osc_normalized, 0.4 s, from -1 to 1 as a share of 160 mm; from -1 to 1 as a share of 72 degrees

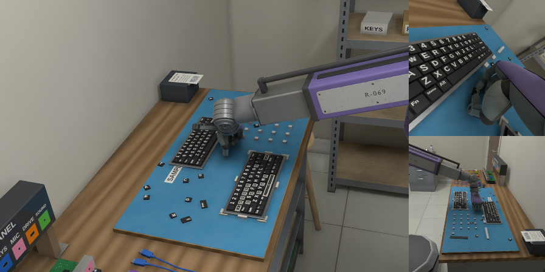R 588 -310 11, 0 0 -100, -8 -100 0, 0, tips 17 33 104, 19 59 103, 6 36 86, -8 31 78, -18 32 70. Base. Camera 570 942 872, 5 -84 -54, -100 -1 -8

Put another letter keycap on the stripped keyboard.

[-0.003, 0.003, 0.085, 0.000, 0.000, 0.000, 1.00, 0.000, 0.019, -0.001, 0.004, -0.023, -0.011, 0.000, -0.017, -0.033, 0.001, -0.006, -0.026, 0.004, 0.000, -0.035, 0.000, 0.000, 0.000]
